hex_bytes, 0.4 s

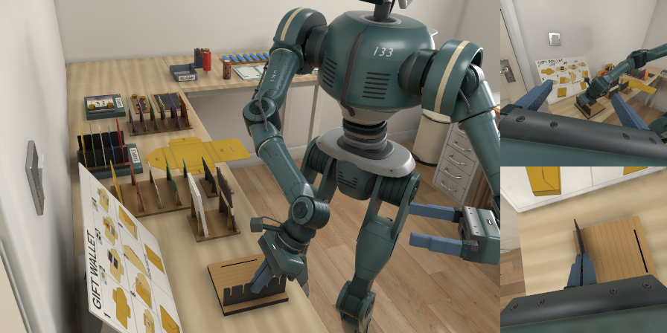R 45 718 672, -49 85 -17, -32 0 95, 1. L 304 458 580, -95 7 32, 33 19 93, 110. Base. Camera 773, 2 53 85, 100 -5 0

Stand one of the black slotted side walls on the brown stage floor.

800800800800800800E0E800800800800800800000800800800
